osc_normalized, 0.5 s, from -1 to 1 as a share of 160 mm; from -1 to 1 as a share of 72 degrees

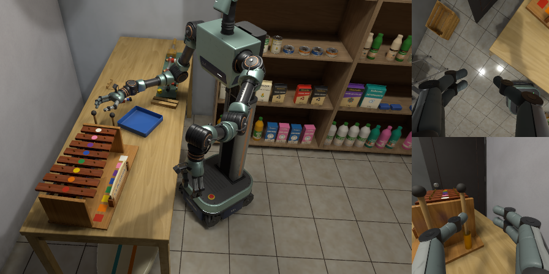R 665 -256 187, 93 37 1, 37 -93 2, 45, tips 0 -32 146, 12 31 147, -12 31 147. L 632 546 306, 19 10 -98, -8 -99 -11, 46, tips 0 32 145, 12 -31 146, -12 -31 146. Base. Camera 1064 1160 1260, -46 -58 -67, -81 58 5

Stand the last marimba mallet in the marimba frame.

done
